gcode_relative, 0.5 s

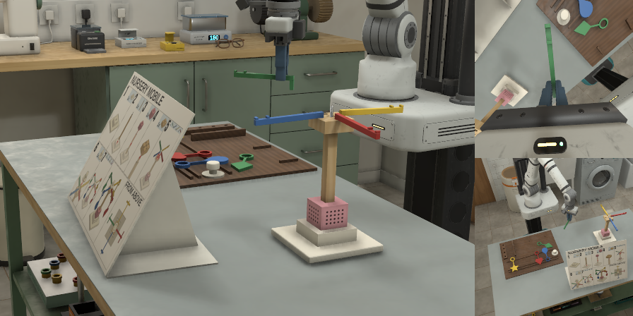R 486 172 1062, -1 -1 -100, -71 -70 2, 7. Base. Camera 1359 1547 1338, -47 -84 -27, -87 49 1

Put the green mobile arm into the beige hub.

G91 G1 X31.1 Y102.5 Z7.5 A-0.3 B-0.3 C-20.9 S0.0
